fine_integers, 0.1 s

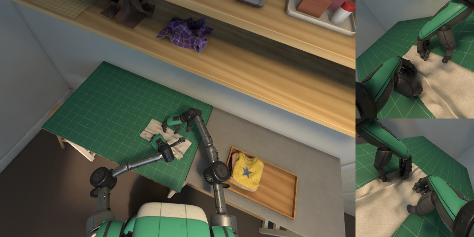R 661 -9 18, -20 7 -98, 14 99 4, 46, tips 15 16 124, 21 78 125, 4 77 125, -13 78 122, -27 80 109. L 583 37 17, 15 -13 -98, -79 -61 -4, 45, tips 15 -17 125, 21 -77 125, 4 -77 126, -13 -78 122, -27 -80 109. Base. Camera 209 53 1007, 48 -9 -87, 2 -99 12
66104,-856,1808,-1970,-29323,-777,4617,1503,1611,12435,2096,7751,12527,410,7704,12526,-1281,7827,12170,-2729,8013,10883,58294,3707,1716,27561,-13706,2942,4549,1479,-1660,12452,2075,-7697,12546,423,-7721,12554,-1256,-7806,12171,-2719,-8018,10942,0,0,0

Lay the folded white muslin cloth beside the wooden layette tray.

65998,-829,1457,-1970,-29321,-777,4641,1518,1596,12435,2092,7771,12529,414,7694,12528,-1284,7808,12168,-2734,7994,10885,58383,3625,1468,27561,-13709,2947,4572,1486,-1637,12454,2076,-7704,12543,421,-7737,12556,-1259,-7737,12168,-2719,-8045,10945,2,-3,-1
